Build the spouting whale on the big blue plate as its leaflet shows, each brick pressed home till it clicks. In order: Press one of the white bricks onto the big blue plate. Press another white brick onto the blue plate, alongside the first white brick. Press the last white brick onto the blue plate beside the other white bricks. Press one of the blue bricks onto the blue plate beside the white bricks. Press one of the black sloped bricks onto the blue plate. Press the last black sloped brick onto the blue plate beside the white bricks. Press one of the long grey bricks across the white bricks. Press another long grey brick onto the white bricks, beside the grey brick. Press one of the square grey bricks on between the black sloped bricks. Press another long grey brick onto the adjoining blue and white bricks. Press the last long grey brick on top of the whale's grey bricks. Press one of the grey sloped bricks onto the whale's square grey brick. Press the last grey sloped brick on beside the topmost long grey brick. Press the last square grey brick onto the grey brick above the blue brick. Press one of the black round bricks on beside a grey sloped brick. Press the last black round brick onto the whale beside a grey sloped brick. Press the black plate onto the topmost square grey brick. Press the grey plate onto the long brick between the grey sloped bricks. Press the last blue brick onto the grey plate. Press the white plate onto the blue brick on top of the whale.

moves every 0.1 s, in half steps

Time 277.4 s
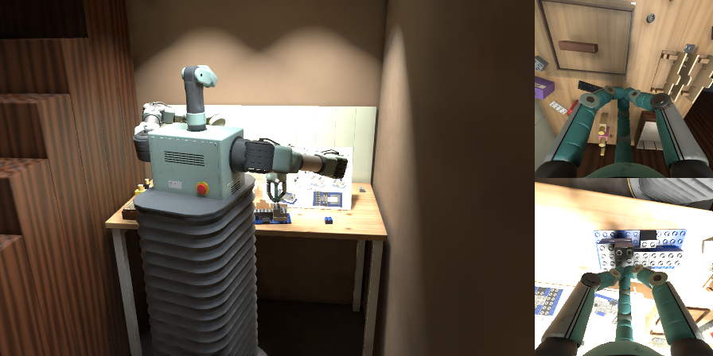C521 R507683668501600500412501548000t500495646i506503646m496504646e561630624 L437666723500600500549500413000t500508646i508497647m494496647e371593699

R521446480t500507495i492497495m509495494 L502498429
R553442454t500502499i498501499m503499499 L504496385
R587454428t500502499 L504496356
R616474406t500503498 L504496347
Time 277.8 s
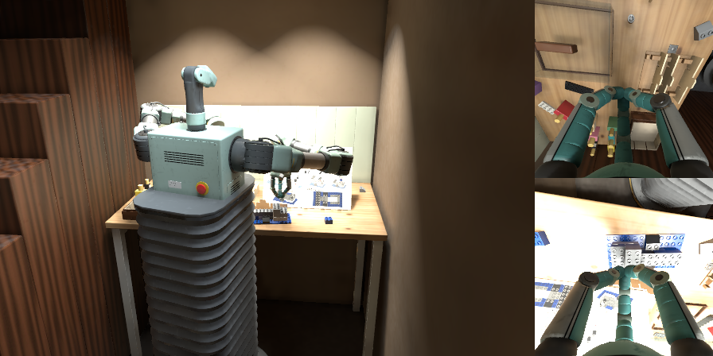C521 R511676665501600500412501548000t500493647i508504646m495505646e567625618 L437666711500600501549500413000t500508646i508497647m494496647e369593698

R629486397 L504496356
R631494392t500503498 L504498383
R627494389 L503498410
R620492384 L499498446
